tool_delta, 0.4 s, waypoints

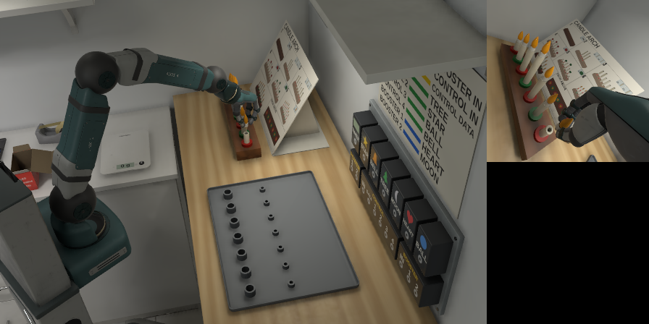R -65 994 1396, 0 100 0, 76 0 65, 10, tips 14 32 125, 24 57 126, 6 57 125. Base. Camera 1131, -5 64 77, 100 7 0

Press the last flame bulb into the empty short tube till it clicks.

R505502503500501500496t501502499i499497499m500500499 B499500500
